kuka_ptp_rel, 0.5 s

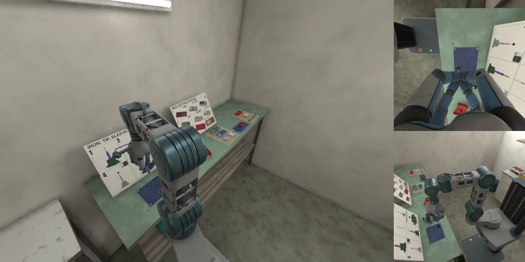R joints 20 -11 -13 115 0 78 34, 478 -96 233, 0 0 -100, 73 -68 0, 6, tips 0 -12 158, 13 0 158, 0 13 158, -14 0 157. Torso joints 592. Base. Camera 0 98 733, 56 -61 -56, -74 -68 0

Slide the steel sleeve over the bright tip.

PTP_REL {A1 7.49, A2 1.81, A3 9.51, A4 -20.05, A5 0.23, A6 10.24, A7 -9.62}
GRIP(0.0)
